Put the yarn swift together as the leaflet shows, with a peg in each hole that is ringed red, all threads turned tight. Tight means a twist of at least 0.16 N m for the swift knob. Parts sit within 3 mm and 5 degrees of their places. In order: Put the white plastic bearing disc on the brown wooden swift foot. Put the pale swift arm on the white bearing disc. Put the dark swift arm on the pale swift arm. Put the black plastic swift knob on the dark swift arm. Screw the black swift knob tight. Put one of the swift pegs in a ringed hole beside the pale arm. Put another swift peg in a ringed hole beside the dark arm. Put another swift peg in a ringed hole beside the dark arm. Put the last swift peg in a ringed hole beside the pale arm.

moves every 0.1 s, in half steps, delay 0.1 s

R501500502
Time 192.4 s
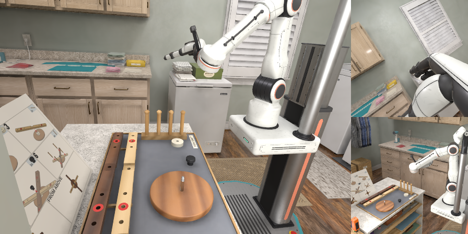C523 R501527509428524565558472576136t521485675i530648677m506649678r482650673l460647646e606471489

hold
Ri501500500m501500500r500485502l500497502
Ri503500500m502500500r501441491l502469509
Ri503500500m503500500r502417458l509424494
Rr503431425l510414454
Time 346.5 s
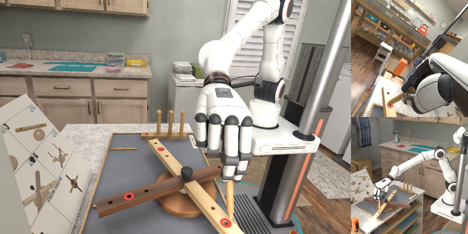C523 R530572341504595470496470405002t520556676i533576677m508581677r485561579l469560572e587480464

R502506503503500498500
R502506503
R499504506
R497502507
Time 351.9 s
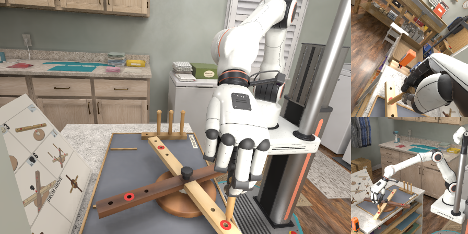C523 R532574335495600494497494400002t521555676i534576677m508580677r485561579l469560572e587483455

hold
R501490502
R501482504
R500480507496500501500
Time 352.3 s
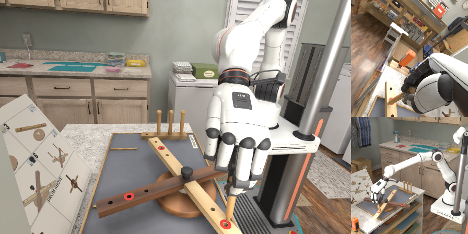C523 R532572335495600494497494400002t521555676i534576677m508580677r485561579l469560572e587483456

R499484510490500499500
R499490513486500497500
R497492517481500496500
R494494520476502496500
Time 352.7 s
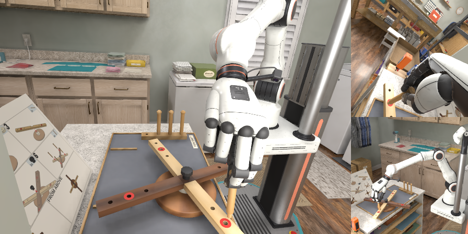C523 R531570337496599484497483401002t521555676i534576677m508580677r485561579l469560572e588480461

R494496520476502496500
R496496519478500495500
R495496515482500498500
R496496512487502499500
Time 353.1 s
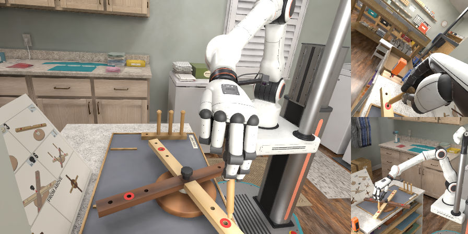C523 R530569340498595467495467406002t521555676i534576677m508580677r485561579l469560572e589478466

R498498508492502498500
R499498506494500499500
hold
hold
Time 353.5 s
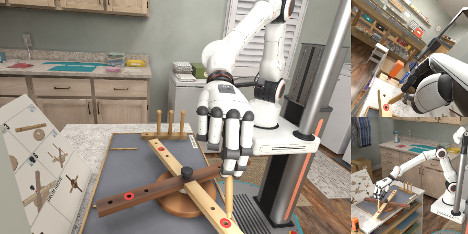C523 R529569340498593463495463407002t521555676i534576677m508580677r485561579l469560572e589478467

hold
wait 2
R501502502503500498500
R501506502507500496500
R500508500508498495500
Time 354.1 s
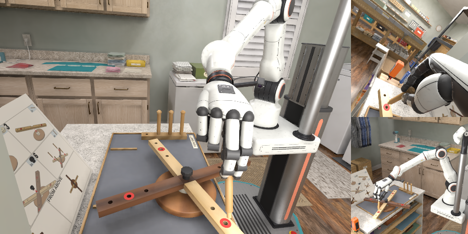C523 R530570340499594465494465406002t521555676i534576677m508580677r485561579l469560572e589478466

R500508500510498493500
R498510501508500495500
R499506503507500496500
R501506504
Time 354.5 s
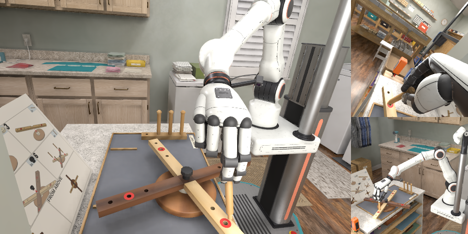C523 R530572340504596471494472404002t521555676i534576677m508580677r485561579l469560572e587480463

R501504502
R501504504
R499502506
R498500508
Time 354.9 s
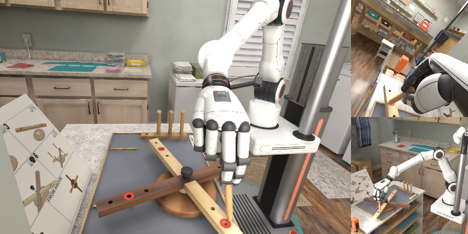C523 R529574341504596472493473404002t521555676i534576677m508580677r485561579l469560572e586480463

R499500506501500502500
R507498493512498507500
R516496480522498512500
R521494470527500516500
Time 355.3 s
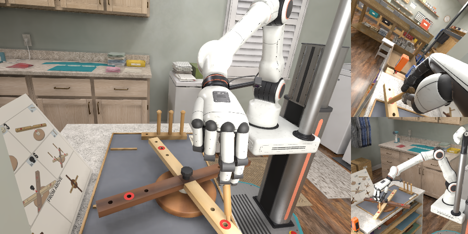C523 R530574340502598478495478403002t521555676i534576677m508580677r485561579l469560572e587481461

R517494472524502515500
R511496481514502510500t505530488
R506498494
hold
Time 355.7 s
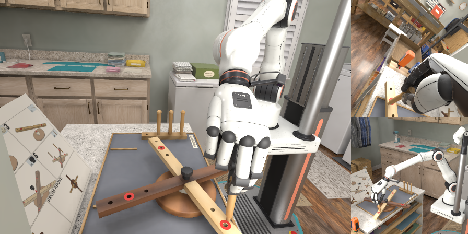C523 R532574335494600492495492400002t521555676i534576677m508580677r485561579l469560572e588482457

hold
hold
R501488502
R501480502
